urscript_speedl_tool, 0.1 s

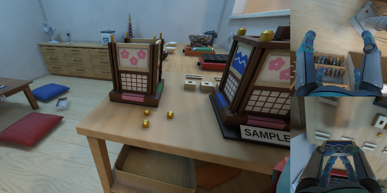R 523 78 479, 0 100 0, -70 0 71, 11, tips 0 -12 122, 13 0 122, 0 12 122, -12 0 122. L -479 -103 -158, 0 100 0, 76 0 65, 126, tips 0 73 123, 73 0 123, 0 -73 123, -73 0 123. Base. Head -41 30. Camera 230, 0 50 87, 100 0 0

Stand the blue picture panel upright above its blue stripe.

speedl(in_tool([0.164, 0.161, -0.070, 0.00, -0.02, -0.50]), a=5) # right
rq_move(254) # right
set_thumb([0.000, 0.000, 0.000]) # right
set_index([0.000, 0.000, 0.000]) # right
set_middle([0.000, 0.000, 0.000]) # right
set_ring([0.000, 0.000, 0.000]) # right
speedl(in_tool([0.000, 0.000, 0.000, 0.00, 0.00, 0.00]), a=5) # left
rq_move(0) # left
set_thumb([0.000, 0.000, 0.000]) # left
set_index([0.000, 0.000, 0.000]) # left
set_middle([0.000, 0.000, 0.000]) # left
set_ring([0.000, 0.000, 0.000]) # left
set_base([0.000, 0.000, 0.00])
set_head([0.00, 0.00])
